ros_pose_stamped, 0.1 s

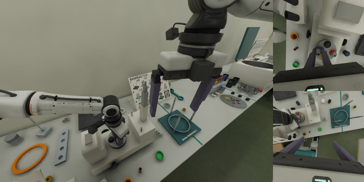R 336 -162 1161, 0 0 -100, 0 -100 0, 128. L 409 40 877, 0 0 -100, 77 63 0, 24. Base. Head -9 35. Camera 157 -14 1371, 81 -13 -58, -16 -99 0
right_pose: {position: {x: 0.3355, y: -0.1620, z: 1.1605}, orientation: {x: -1.000, y: 0.000, z: 0.000, w: 0.000}}
right_gripper: {position: 0.1280}
left_pose: {position: {x: 0.4092, y: 0.0399, z: 0.8768}, orientation: {x: 0.429, y: 0.903, z: 0.000, w: 0.001}}
left_gripper: {position: 0.0238}
base: {forward: 0.0000, left: 0.0000, turn_left: 0.000}
head: {pan: -0.160, tilt: 0.616}

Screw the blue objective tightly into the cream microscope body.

right_pose: {position: {x: 0.3357, y: -0.1620, z: 1.1603}, orientation: {x: -1.000, y: 0.000, z: 0.000, w: 0.000}}
left_pose: {position: {x: 0.4100, y: 0.0397, z: 0.8778}, orientation: {x: 0.375, y: 0.927, z: 0.000, w: 0.001}}
left_gripper: {position: 0.0388}
